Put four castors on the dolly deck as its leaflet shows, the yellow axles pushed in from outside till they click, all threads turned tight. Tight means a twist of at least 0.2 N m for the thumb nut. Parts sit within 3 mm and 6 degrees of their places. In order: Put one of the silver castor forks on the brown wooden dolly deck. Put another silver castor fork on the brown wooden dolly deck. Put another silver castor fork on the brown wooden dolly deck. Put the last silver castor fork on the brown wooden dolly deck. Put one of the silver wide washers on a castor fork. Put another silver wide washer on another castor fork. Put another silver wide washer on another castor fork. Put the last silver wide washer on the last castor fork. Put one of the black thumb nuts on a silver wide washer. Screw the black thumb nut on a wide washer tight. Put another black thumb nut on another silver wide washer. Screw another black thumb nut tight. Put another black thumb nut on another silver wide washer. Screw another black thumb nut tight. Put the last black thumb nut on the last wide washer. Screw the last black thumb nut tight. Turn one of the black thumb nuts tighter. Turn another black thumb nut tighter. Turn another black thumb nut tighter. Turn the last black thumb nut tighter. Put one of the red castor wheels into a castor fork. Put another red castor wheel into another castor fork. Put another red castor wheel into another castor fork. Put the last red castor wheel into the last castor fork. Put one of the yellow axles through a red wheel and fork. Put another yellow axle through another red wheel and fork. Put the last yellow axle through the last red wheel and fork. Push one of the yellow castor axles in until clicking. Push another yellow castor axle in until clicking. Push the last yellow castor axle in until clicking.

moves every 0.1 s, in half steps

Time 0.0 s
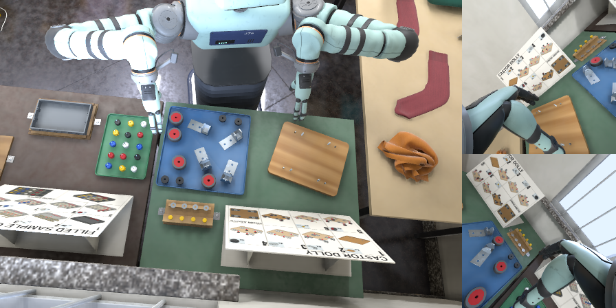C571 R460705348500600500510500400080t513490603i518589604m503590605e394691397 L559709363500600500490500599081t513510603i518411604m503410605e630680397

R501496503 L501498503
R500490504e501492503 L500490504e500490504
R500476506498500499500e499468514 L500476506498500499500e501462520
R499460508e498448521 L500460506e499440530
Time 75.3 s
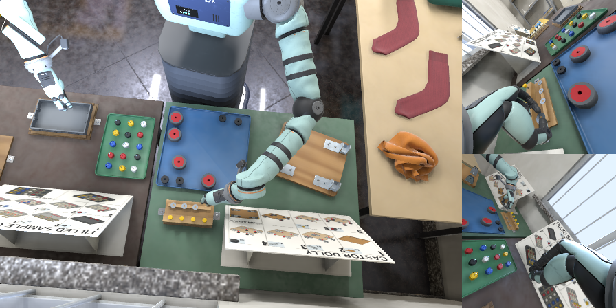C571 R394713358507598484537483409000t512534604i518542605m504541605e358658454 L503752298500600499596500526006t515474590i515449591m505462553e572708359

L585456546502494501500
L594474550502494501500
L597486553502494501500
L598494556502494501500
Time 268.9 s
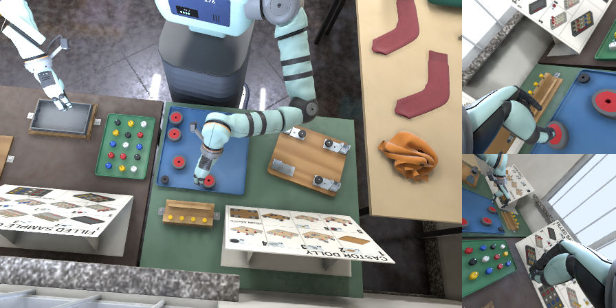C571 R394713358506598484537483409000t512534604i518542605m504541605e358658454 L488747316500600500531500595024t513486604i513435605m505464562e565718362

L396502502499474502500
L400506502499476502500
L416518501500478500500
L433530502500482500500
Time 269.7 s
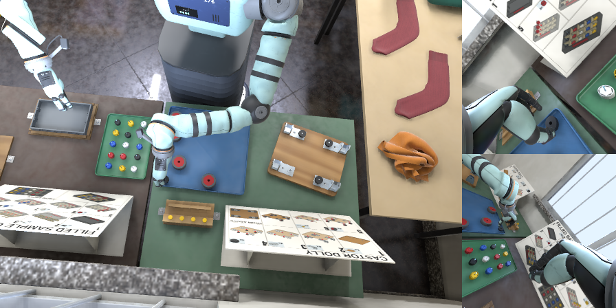C571 R394713358506598484537483409000t512534604i518542605m504541605e358658454 L458755317500600501508499600024t513486604i513435605m505464562e532719363

hold
hold
hold
hold
L506498502
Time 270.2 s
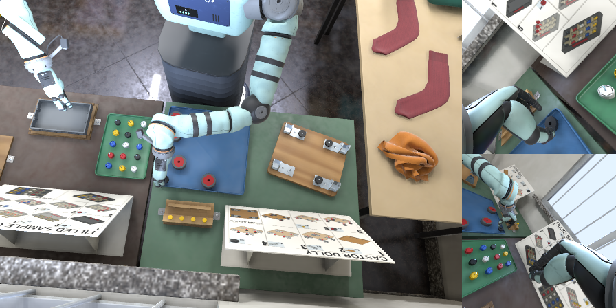C571 R394713358507598484537483409000t512534604i518542605m504541605e358658454 L458755317500600500508500600024t513486604i513435605m505464562e532719363

hold
hold
L504500501
L508512501
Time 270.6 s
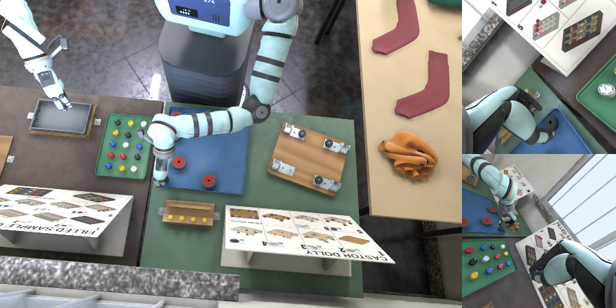C571 R394713358507598484537483409000t512534604i518542605m504541605e358658454 L459756317500600500508500600024t513486604i513435605m505464562e533719363

L511526500
L508526501
L504518501
L504510501
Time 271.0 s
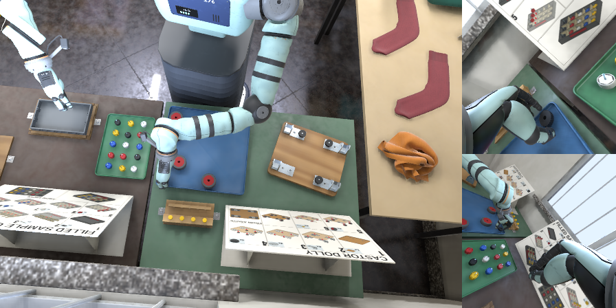C571 R394713358507598484537483409000t512534604i518542605m504541605e358658454 L460762316500600500508500600024t513486604i513435605m505464562e534721364

hold
hold
Lt500497500i499500500
Lt500495500
hold
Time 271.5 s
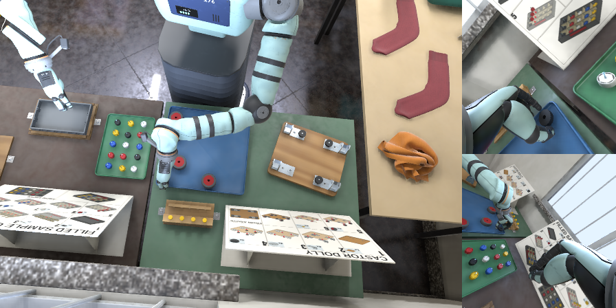C571 R394713358507598484537483409000t512534604i518542605m504541605e358658454 L460762316500600500508500600021t513482604i512434605m505464562e534721364

Lt499496500
L501496503t499497500
Lt500497500e497492497
Lt500497500
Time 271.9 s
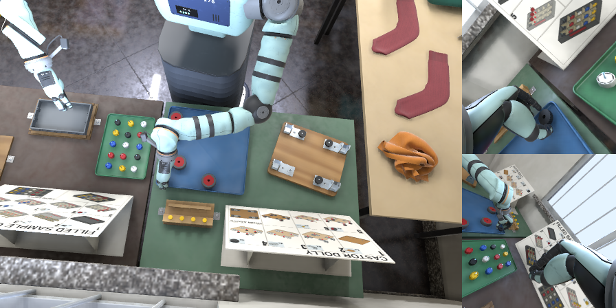C571 R394712358507598484537483409000t512534604i518542605m504541605e358658454 L460762316500600500508500600018t513479604i512434605m505464562e534721364

Lt500499500
Lt500498500i501505500m500500499
Lt500496499i501508499m500500498
Lm500500497
